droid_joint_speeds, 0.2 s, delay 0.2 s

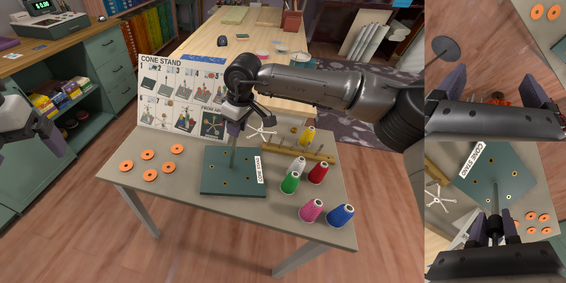R joints 108 38 -105 85 -76 88 14, 595 -236 222, 0 0 -100, -50 87 0, 26. L joints 118 37 -102 87 112 -97 48, 556 217 337, 0 0 -100, 0 -100 0, 94. Torso joints 574. Base. Head -20 47. Camera 235 -28 603, 64 -23 -73, -34 -94 0

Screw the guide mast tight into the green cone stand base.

[0.12, -0.05, -0.21, -0.03, 0.13, -0.09, 2.05, 0.78, 0.00, 0.00, 0.00, 0.00, 0.00, 0.00, 0.00, 0.00, 0.001, 0.000, 0.000, 0.00, 0.00, 0.00]
